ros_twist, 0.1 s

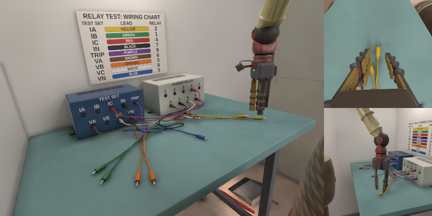R 450 -368 51, -1 0 -100, -71 70 0, 36. Base. Camera 138 338 309, 76 -56 -32, -61 -79 -7

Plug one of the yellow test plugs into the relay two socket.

twist: {linear: {x: 0.020, y: 0.043, z: -0.090}, angular: {x: 0.05, y: -0.11, z: -0.26}}
gripper: {position: 0.023}
cmd_vel: {linear: {x: 0.000, y: 0.000}, angular: {z: 0.00}}
